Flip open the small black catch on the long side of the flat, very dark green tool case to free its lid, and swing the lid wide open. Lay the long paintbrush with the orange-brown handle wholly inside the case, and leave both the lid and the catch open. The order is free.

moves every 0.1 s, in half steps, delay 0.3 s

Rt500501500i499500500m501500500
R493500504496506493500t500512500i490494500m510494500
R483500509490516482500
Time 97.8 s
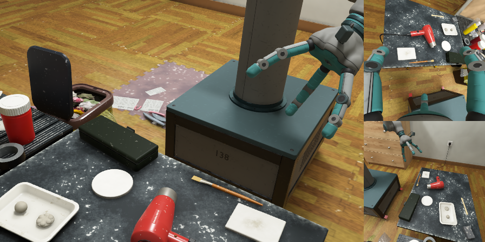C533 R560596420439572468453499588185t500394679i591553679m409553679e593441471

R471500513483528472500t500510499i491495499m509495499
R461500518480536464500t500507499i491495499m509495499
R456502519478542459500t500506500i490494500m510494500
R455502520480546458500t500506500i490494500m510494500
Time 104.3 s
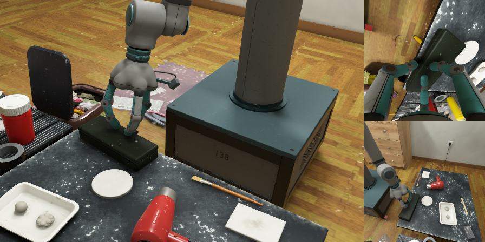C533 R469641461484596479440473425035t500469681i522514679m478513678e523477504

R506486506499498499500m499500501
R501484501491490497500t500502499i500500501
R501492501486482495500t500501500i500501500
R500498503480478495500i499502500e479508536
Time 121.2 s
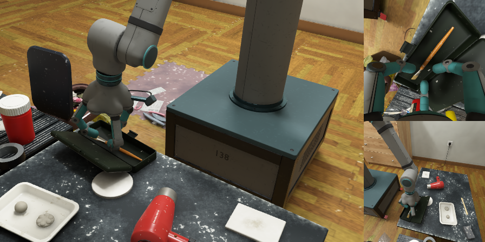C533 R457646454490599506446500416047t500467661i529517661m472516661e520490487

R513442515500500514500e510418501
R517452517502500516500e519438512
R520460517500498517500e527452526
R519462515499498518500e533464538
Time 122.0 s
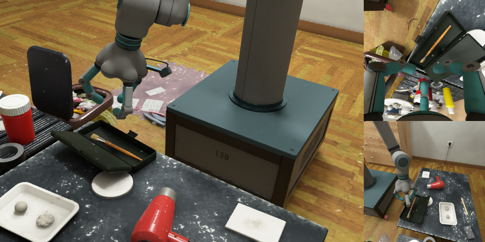C533 R462624460470595506448489415046t500467660i528517661m471516661e528464494

R524466524500498525500e539482543
R523470522500500523500e526480528
R517478517497500517500e510480513
R510488510499500510500e500486503
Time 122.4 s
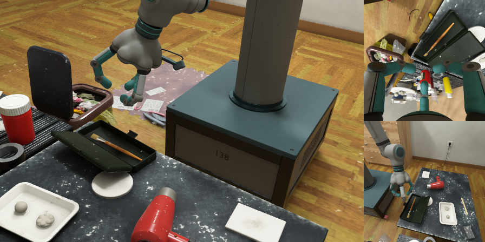C533 R466616463458590505450482415046t500467660i528517661m471516661e535461502

hold
hold
hold
hold
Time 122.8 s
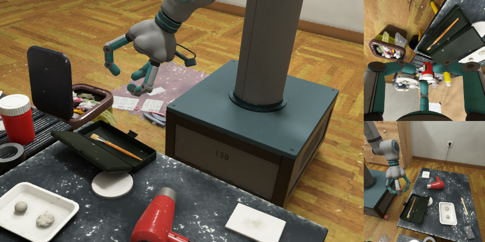C533 R469611467446584505453475415046t500467660i528517661m471516661e538457505

hold
hold
hold
hold
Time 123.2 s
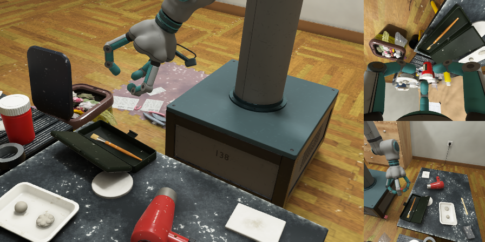C533 R469611467446584505453475415046t500467660i528517661m471516661e538457505

hold
hold
hold
hold
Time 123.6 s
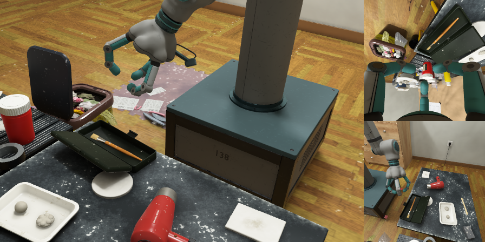C533 R469611467446584505453475415046t500467660i528517661m471516661e538457505

done
